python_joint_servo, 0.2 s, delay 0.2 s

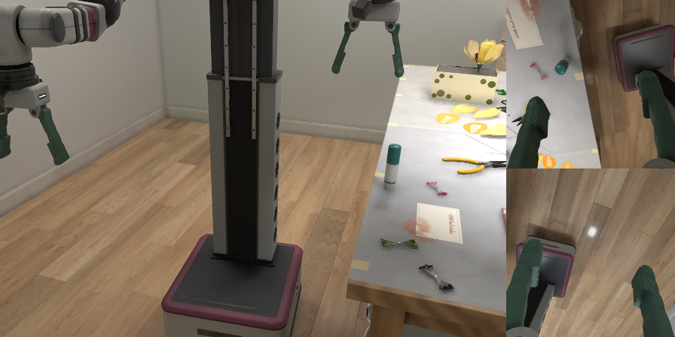R joints 50 4 46 9 -94 11, 562 -212 131, 0 0 -100, 0 -100 0, 100. L joints 3 69 121 -106 103 -150, 293 338 249, 0 0 -100, 0 -100 0, 100. Torso joints 816. Camera 1183 323 438, -89 -20 -42, -23 97 0
right.servo_j([0.877, 0.075, 0.810, 0.152, -1.647, 0.185])
right.gripper.move(0.100)
left.servo_j([0.054, 1.213, 2.106, -1.856, 1.795, -2.614])
left.gripper.move(0.100)
torso.move(0.816)

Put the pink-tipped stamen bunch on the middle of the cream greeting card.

right.servo_j([0.879, 0.076, 0.820, 0.153, -1.660, 0.186])
left.servo_j([0.061, 1.223, 2.106, -1.843, 1.797, -2.609])
torso.move(0.804)
